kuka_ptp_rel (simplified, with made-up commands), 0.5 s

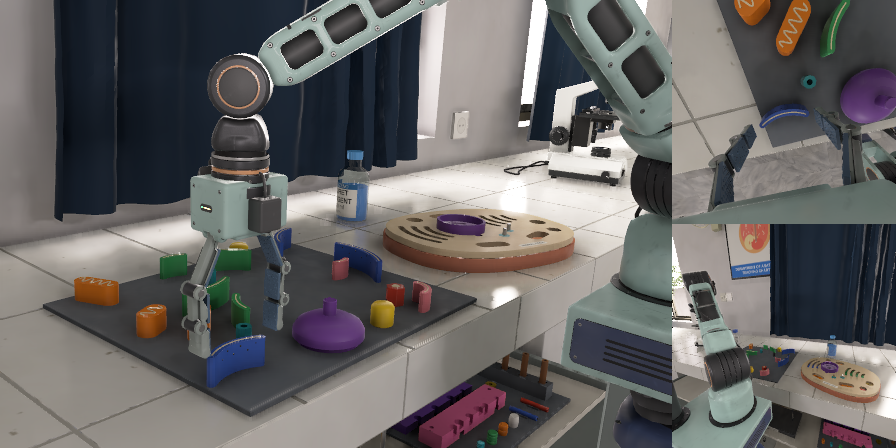R joints -63 40 -16 85 13 58 43, 374 444 67, -1 0 -100, 2 -100 0, 100. Torso joints 437. Base. Camera -204 952 400, 63 -73 -25, -75 -66 5

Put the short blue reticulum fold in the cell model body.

PTP_REL {A1 0.34, A2 1.18, A3 0.48, A4 0.61, A5 0.19, A6 -1.80, A7 -0.72}
